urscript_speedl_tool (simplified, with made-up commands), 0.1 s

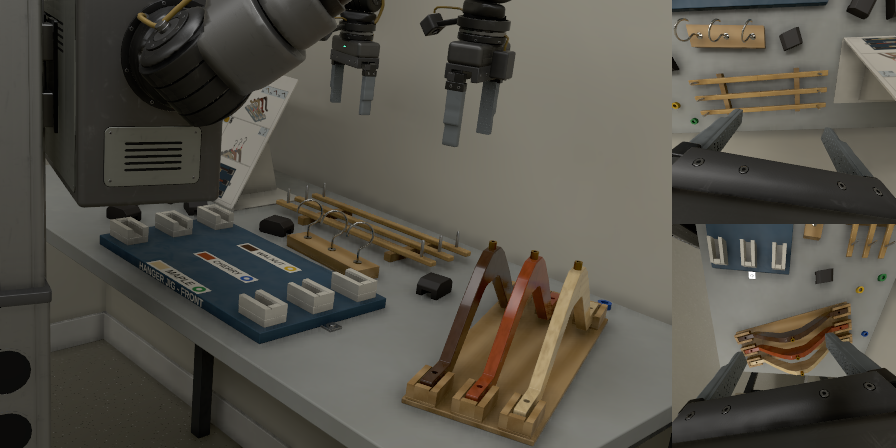R 203 227 1176, 0 100 0, 51 0 86, 110. L 53 288 1673, 0 100 0, -45 0 89, 110. Base. Camera 1359, 3 30 95, 100 -9 0

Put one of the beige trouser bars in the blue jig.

right: speedl(in_tool([0.000, 0.000, 0.000, 0.00, 0.00, 0.00]), a=5)
right: rq_move(0)
left: speedl(in_tool([-0.031, 0.022, 0.055, 0.00, 0.02, 0.54]), a=5)
left: rq_move(93)
set_base([0.000, 0.000, 0.00])
